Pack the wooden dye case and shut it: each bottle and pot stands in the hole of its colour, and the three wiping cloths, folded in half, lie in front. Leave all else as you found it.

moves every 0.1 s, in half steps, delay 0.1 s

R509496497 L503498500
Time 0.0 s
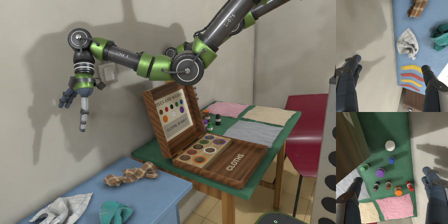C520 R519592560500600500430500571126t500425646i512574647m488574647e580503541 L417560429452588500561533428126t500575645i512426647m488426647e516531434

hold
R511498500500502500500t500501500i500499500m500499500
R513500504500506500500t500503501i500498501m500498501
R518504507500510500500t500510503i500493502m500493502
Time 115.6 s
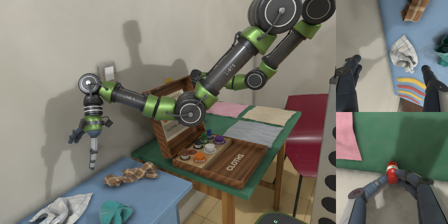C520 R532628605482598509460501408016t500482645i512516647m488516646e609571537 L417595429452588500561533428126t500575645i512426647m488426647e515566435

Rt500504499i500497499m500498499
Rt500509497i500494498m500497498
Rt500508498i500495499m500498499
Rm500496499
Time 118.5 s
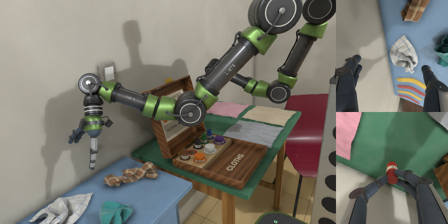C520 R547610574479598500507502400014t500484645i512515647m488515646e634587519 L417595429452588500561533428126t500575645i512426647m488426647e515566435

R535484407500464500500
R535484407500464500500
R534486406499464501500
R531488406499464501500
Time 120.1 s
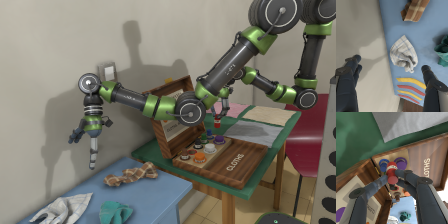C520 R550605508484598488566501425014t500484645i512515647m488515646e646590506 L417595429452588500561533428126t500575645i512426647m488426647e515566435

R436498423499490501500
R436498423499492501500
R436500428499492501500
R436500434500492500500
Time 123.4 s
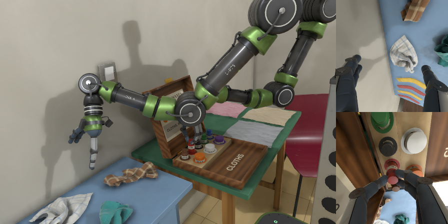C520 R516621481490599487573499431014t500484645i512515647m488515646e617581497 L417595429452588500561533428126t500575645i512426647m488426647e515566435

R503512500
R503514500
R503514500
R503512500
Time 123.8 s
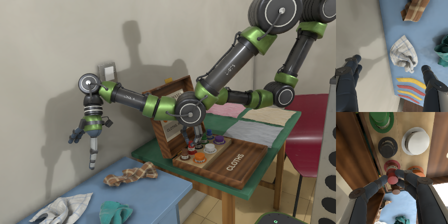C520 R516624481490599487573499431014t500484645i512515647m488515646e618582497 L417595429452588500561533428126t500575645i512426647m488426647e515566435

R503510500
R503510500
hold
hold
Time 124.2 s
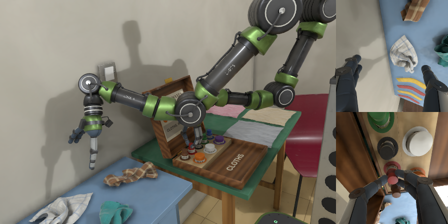C520 R516626481490599487573499431014t500484645i512515647m488515646e618582497 L417595429452588500561533428126t500575645i512426647m488426647e515566435

hold
R503500500t500507498i500492497m500495499
Rt500502499i500497499m500498499
Rt500499500i500501500m500501500
Rt500498500i500502500m500502500
Rt500497500i500504500m500504500
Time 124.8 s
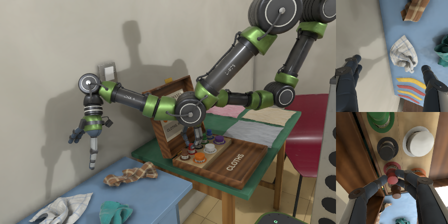C520 R516626481490599487573499431017t500482645i512516647m488516646e618582497 L417595429452588500561533428126t500575645i512426647m488426647e515566435

Rt500496500i500505500m500505500
Rt500495500i500506500m500505500
Rt500497500i500504500
hold
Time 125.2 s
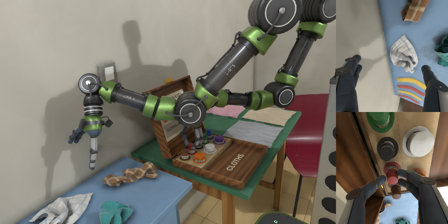C520 R516626481490599487573499431027t500477645i512521647m488521646e618582497 L417595429452588500561533428126t500575645i512426647m488426647e515566435

R503494500
R503488500
R503478500
R503472500
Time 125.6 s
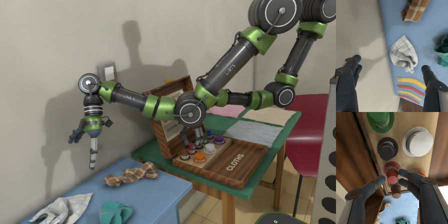C520 R516625481490599487573499431027t500477645i512522647m488522646e618582497 L417595429452588500561533428126t500575645i512426647m488426647e515566435

R503468500
R503468500
R501472499
R501478499
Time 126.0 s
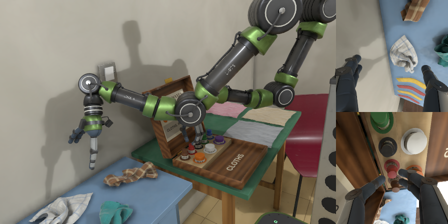C520 R516620481490599487573499431027t500477645i512522647m488522646e617581497 L417595429452588500561533428126t500575645i512426647m488426647e515566435

R503486500
hold
hold
hold
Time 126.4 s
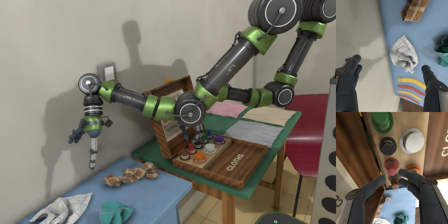C520 R516618481490599487573499431027t500477645i512522647m488522646e617581497 L417595429452588500561533428126t500575645i512426647m488426647e515566435

hold
B495495502
B487486506
R506496500500500500500 L507494499 B477474511
B469465515
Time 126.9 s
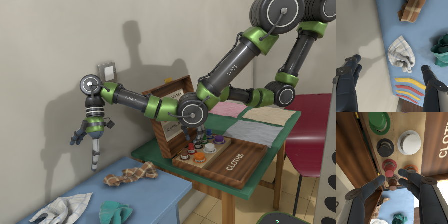C520 R521619480491599487574498432027t500477645i512522647m488522646e624581497 L423597425453588499563533429126t500575645i512426647m488426647e523566433

B462458517
B458454519
B457451520
B458452520
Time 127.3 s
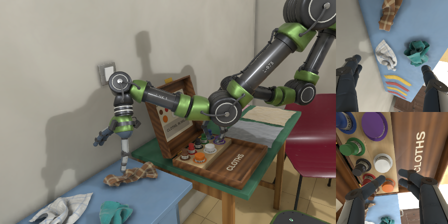C520 R547618475491599487577499436027t500477645i512522647m488522646e646581498 L452595416452588496566534433126t500575645i512426647m488426647e549566429

B461456519
B466462517
B473469513
B481479509
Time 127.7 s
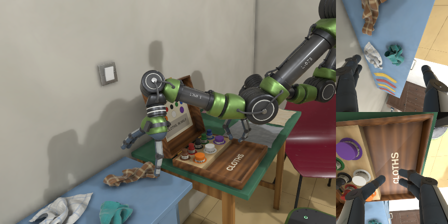C520 R568618473492599486580499440027t500477645i512522647m488522646e665581499 L476595408452588494569534436126t500575645i512426647m488426647e572566426

B491490505
hold
hold
R499502499
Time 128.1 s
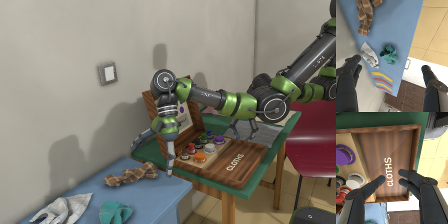C520 R570618472492599486581498441027t500477645i512522647m488522646e668581500 L479596407453588494570533437126t500575645i512426647m488426647e576566425

hold
hold
hold
hold
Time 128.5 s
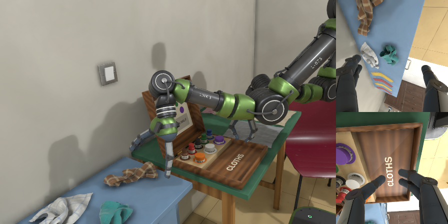C520 R571618472492599486581499441027t500477645i512522647m488522646e669581500 L479595407452588494570533437126t500575645i512426647m488426647e576566425

hold
hold
hold
hold
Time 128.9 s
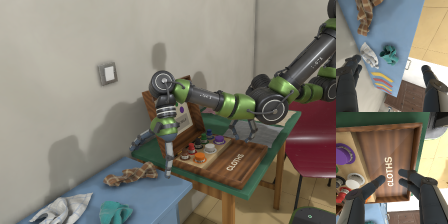C520 R570618472492599486581498441027t500477645i512522647m488522646e669581500 L479596407453588494570533437126t500575645i512426647m488426647e576566425

R506496503 L507496504500502500500
R504496504501502501500t500499500m500501500 L508498511500506500500t500499500i500501500m500501500
R506496509503504500500 L511502523499512501500t500495502i500504502m500504502
R510494513506506500500i500501500 L514504534500516503500t500497500i500503500m500503500
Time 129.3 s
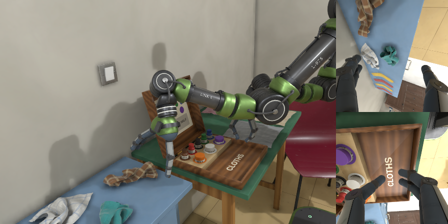C520 R571618473492599487580499440028t500477645i512522647m488522646e669581500 L479595408452588495568533435126t500574646i512427647m488427647e577567426

R512492519506508500500 L520508547499524504500t500492503i500506502m500506502
R517490523508510500500t500499500m500501500 L525508560499530504500t500499499i500501499m500501499
R518490527508512500500i500501500 L531510570499536504500t500495501i500503501m500503501
R521488530510512499500t500499500i500501500m500502500 L534510575499540504500t500486503i500510503m500510503
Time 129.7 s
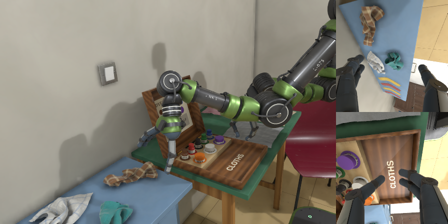C520 R573617476491599492577501436030t500476645i512523647m488523646e670582500 L483597418450587502556534425121t500569647i512431648m488431648e582572429

R521488533510512499500t500499500i500501500 L540512578499542504500t500500499i500499500m500499500
R522490534510512499500t500499500i500502500 L543514578499542504500t500493501i500506501m500506501
R522492534510512499500t500499500i500501500 L544512577497542506500t500506497i500496497m500496497
R522492534508510500500t500498500i500502500m500501500 L547512577496542504500t500501498i500499498m500499498
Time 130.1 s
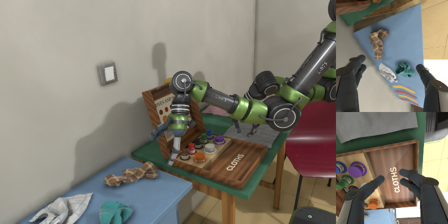C520 R576615482491600498572505431033t500475645i512525647m488524646e672583501 L489600431450586514535534413109t500562648i512436649m488436649e591578433

R522492534507510499500t500499500i500501500 L550510574496542504500i500499498m500499498
R523492536507508499500t500499500m500501500 L554510573494542503500t500498499i500502499m500502499
R523494536507508499500 L554508570494542503500i500503499m500503499
R523494536t500499500i500501500m500501500 L556506569494542503500t500496500i500504500m500504500
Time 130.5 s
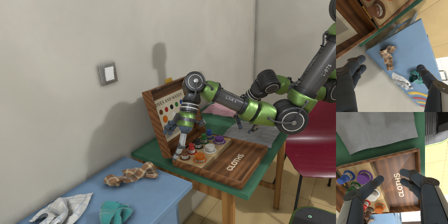C520 R580614488492600502568507427035t500473645i512525647m488525646e674584503 L498602444453585523512532406109t500563646i512436647m488436647e601582435

R523496536504506499500 L557506567494542503500t500498500i500501500m500501500
R525496537m500501500 L561506566494542503500t500489501i500508501m500508501
R526496539501506499500 L561506563493542501500t500498500i500503500m500503500
R526498539501504499500 L561504563491542503500t500495501i500505501m500505501
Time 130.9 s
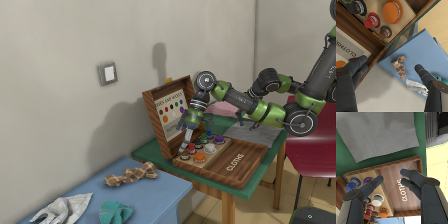C520 R583614494493600504566508426036t500473645i512526647m488526646e678585505 L508603456458586531487528405097t500556646i512442647m488442647e610586436

R526500539 L561504560491542503500t500484500i500513501m500513501
R526500539500502497500t500499500i500501500m500501500 L563504559491542503500t500498499i500503499m500503499
R528500540 L563504556492542500500i500502499m500502499
R528500540m500501500 L563504556490542501500t500500499i500502499m500502499
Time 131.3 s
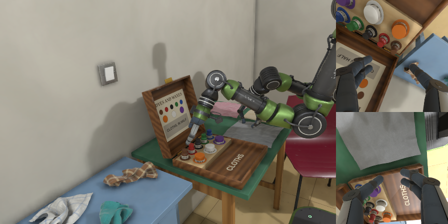C520 R588614501494600504565507424037t500472645i512527647m488527647e681587507 L518604466466587535464522410086t500551646i512448647m488448647e618588436

R526500541499500499500t500499500i500501500 L563504553490542501500t500502500i500500499m500500499
R528500540m500501500 L564504552490540501500t500499500i500502500m500502500
R528500540499502499500 L563504550490540501500
R528502540499502499500t500499500i500501500m500501500 L563504550490540501500t500498500i500503500m500503500
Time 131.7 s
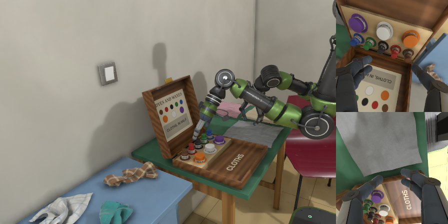C520 R592614508495600504565506424039t500471645i512527647m488527647e686588510 L529605475474589537443517420085t500551646i512449647m488449647e624589436

R528502540 L561504549489542500500t500493500i500506500m500506500
R528502540499500499500m500501500 L562504546489542500500t500497500i500503500m500503500
R528502540499500499500 L562506543487542501500t500494500i500505500m500505500
R528500540499500499500t500499500i500501500m500501500 L562506543487540501500t500486499i500512500m500512500
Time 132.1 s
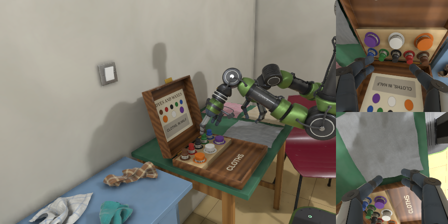C520 R596614515496600503565505424040t500471645i512528647m488528647e690589512 L539606483483592536425511435076t500547646i512453647m488453647e629590435

R528500540500502497500 L562506541487540501500t500496500i500503500m500503500
R528500540m500501500 L560506542487540501500t500490499i500509500m500509500
R528502540499502499500 L560506539487540501500t500505500i500497500m500497500
R528502540499500499500t500499500i500501500 L559508538487540501500t500503500i500499500m500499500
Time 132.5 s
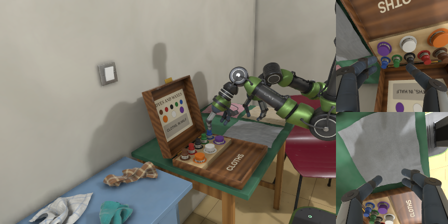C520 R601615522497600502564504423042t500470645i512529647m488529647e694590514 L549608490490594532411506454059t500538645i512461647m488461647e633591433

R528502540497500497500 L557508536487540501500i500498500m500498500
R526502539m500501500 L557510536487540501500t500499500i500501500m500501500
R526502539 L559510535487540501500t500499500
R526504539t500499500i500501500 L557510533486540500500t500497500i500503500m500503500
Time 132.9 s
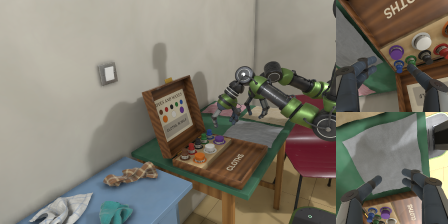C520 R605615528498600501564502423043t500469645i512529647m488530647e698590515 L559610496496597525403502476064t500541645i512460647m488460647e636591432

R526504539500502500500 L556508532486540500500t500492499i500506499m500506499
R526506539500502497500 L556510532486540503500t500497500i500503500m500503500
R526506539 L556510529486540503500t500493499i500505499m500505499
R526506539 L556510529486540503500t500486498i500511499m500511499
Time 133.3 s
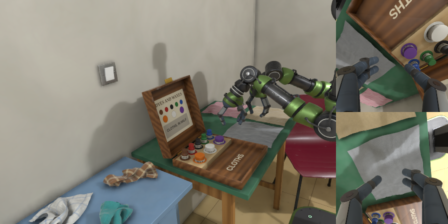C520 R609616535499600500563501423044t500468645i512530647m488530647e702591516 L569612502500599517400500499055t500536645i512464646m488464646e637591431

R528506537 L556510526486540503500t500497500i500502500m500502500
R526506539500500500500 L555510525486540503500t500492499i500507500m500507500
R528508537 L553512523486538503500t500506501i500498501m500498501
R528510537 L551514523487538504500t500503501i500500501m500500501
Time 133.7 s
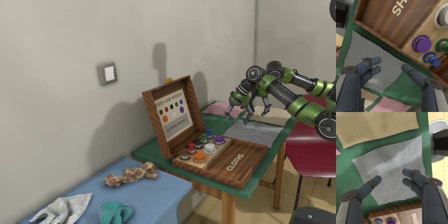C520 R614618542500600500563500423044t500468645i512530647m488530647e705591515 L578613506501600508403499523040t500528644i512470646m488470646e638591431

R525512534 L548516521489536503500
R522510531 L544516519489532503500
R519510529 L534518515491524503500
R517508523 L524522510496518501500
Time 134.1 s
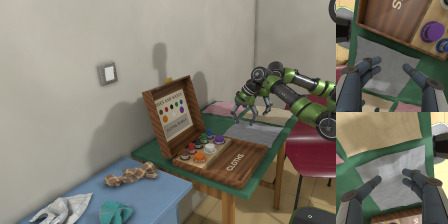C520 R618620548500600500563500423044t500468645i512530647m488530647e709591515 L585616509500600501409500541046t500532645i512469647m488469647e639591430

R511504514 L514524503497510500500
R508502509 L507520502
L504514499
L501506499
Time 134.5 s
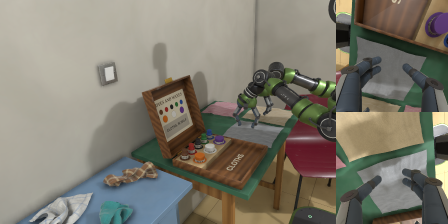C520 R619621550500600500563500423044t500468645i512530647m488530647e710591515 L587620510500600500411500545046t500532645i512469647m488469647e639591429

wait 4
L501498499
R500500497
hold
hold
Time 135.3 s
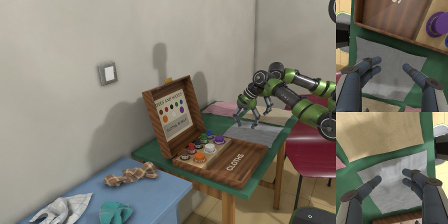C520 R619621550500600500563500423044t500468645i512530647m488530647e710591515 L587620510500600500411500545046t500532645i512469647m488469647e639591429

hold
R500504500 L501502499
R500510500 L503510497
R501520501 L501522496
R503532503 L500532494
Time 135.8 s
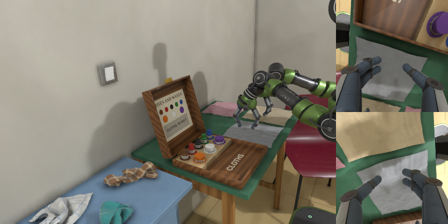C520 R619622550500600500563500423044t500468645i512530647m488530647e710591515 L587622510500600500411500545046t500532645i512469647m488469647e640591428

R501542504 L499542496
R501550504 L497550494
R500552506 L497554494
R500552506 L499554493
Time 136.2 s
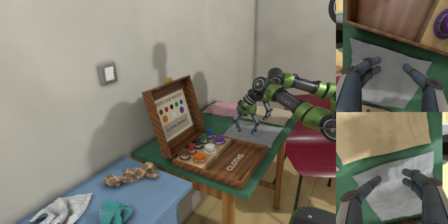C520 R619630551500600500563500423044t500468645i512530647m488530647e712591514 L586630509500600499411500545046t500532645i512469647m488469647e641591426

R501544504 L500546494
R501536501 L500536497
R501524501 L500526497
R500518500 L501518499
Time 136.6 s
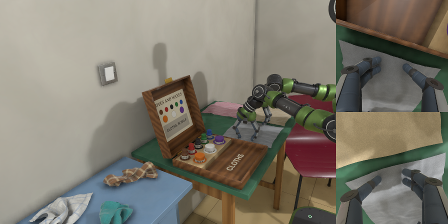C520 R619637551500600500563500423044t500468645i512530647m488530647e712591514 L586637508500600500411500545046t500532645i512469647m488469647e642591425

R500512500 L501512499
R501510499 L501508499
R501506499 L501506499
R501504499 L501504499
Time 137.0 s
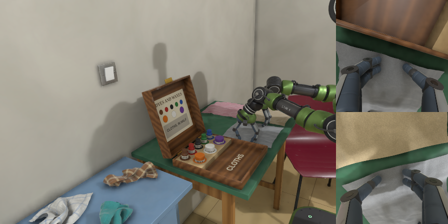C520 R619639551500600500563500423044t500468645i512530647m488530647e713591514 L586639508500600500411500545046t500532645i512469647m488469647e642591424

hold
hold
R501502499499500499500 L500504500499500499500
R500504500497500497500i500499500 L500506500497500497500i500501500m500501500
R500504500497500497500t500507499i500494499m500495499 Lt500492498i500507498m500507498
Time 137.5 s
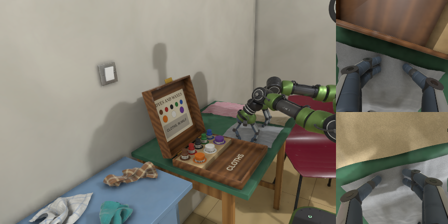C520 R619640551501600500563499423044t500468645i512530647m488530647e712591514 L586639508501600499411501545046t500532645i512469647m488469647e641591425

Rt500514497i500489498m500489498 Lt500484496i500513497m500513497
Rt500520494i500485496m500485496 Lt500478493i500518495m500517495
Rt500516495i500489497m500489497 Lt500483495i500514497m500513497
Rt500507499i500494499m500494499 Lt500494499i500508499m500507499
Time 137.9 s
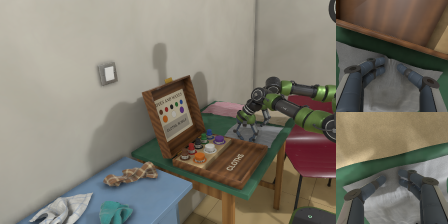C520 R619640552501600499563498423015t500485641i512517644m488517643e712591514 L586640508501600498411502545012t500513640i512483643m488484643e641591425

Rt500487505i500510503m500510503 Lt500502503i500502502m500501502
Rt500486505i500511503m500511503 Lt500504503i500498502m500499502
R501498499 Lt500508503i500494502m500495502
Rt500491502i500507501m500504501 Lt500511503i500490502m500490502
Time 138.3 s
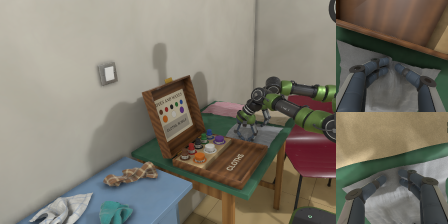C520 R619640551501600499563498423029t500478644i512524646m488525646e712591514 L586640508501600498411502545014t500516643i512485644m488485644e641591425

Rt500491502i500505501 Lt500512503i500489502m500489502
Rt500491502i500505501 Lt500511502i500489502m500489502
Rt500490502 Lt500510502i500490502m500491502
Lt500509502
